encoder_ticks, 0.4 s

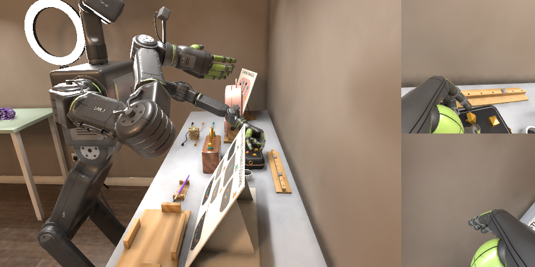R joints 86 38 -51 142 -136 88 -8, 412 -19 509, 45 89 -2, 82 -43 -38, 96, tips 15 -12 123, 21 106 124, 4 106 125, -13 107 122, -28 104 102. L joints 47 58 -69 72 141 -29 -17, 559 278 70, 2 -77 -63, -100 -2 -1, 15, tips 15 -26 124, 15 -67 125, 6 -45 70, -10 -41 63, -22 -40 57. Torso joints 458. Base. Camera 476 -870 577, -14 93 -35, 99 13 -5
3022,2477,1472,3666,506,3052,1957,96,15,-12,123,21,106,124,4,106,125,-13,107,122,-28,104,102,2588,2706,1261,2870,3648,1721,1850,15,15,-26,124,15,-67,125,6,-45,70,-10,-41,63,-22,-40,57,458,0,0,2048

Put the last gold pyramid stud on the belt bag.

3021,2477,1472,3666,507,3052,1957,96,15,-12,123,21,106,124,4,106,125,-13,107,122,-28,104,102,2664,2736,1178,2928,3553,1764,1957,15,15,-25,124,15,-67,125,6,-45,72,-10,-41,65,-21,-39,59,458,0,0,2048
